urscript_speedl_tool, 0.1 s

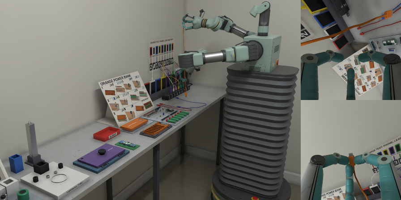R 231 68 2141, -84 -7 54, 22 87 45, 11, tips 0 -13 132, 13 8 133, -12 3 131. L 197 441 2020, -61 68 40, 58 73 -37, 36, tips 0 26 133, 22 -13 133, -23 -13 133. Base. Camera 679, 0 29 96, 100 0 0

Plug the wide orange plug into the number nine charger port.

speedl(in_tool([0.000, 0.000, 0.000, 0.00, 0.00, 0.00]), a=5) # right
rq_move(255) # right
set_thumb([0.000, 0.000, 0.000]) # right
set_index([0.000, 0.000, 0.000]) # right
set_middle([0.000, 0.000, 0.000]) # right
speedl(in_tool([0.000, 0.000, 0.000, 0.00, 0.00, 0.00]), a=5) # left
rq_move(190) # left
set_thumb([0.000, 0.000, 0.000]) # left
set_index([0.000, 0.000, 0.000]) # left
set_middle([0.000, 0.000, 0.000]) # left
set_base([0.000, 0.000, 0.00])
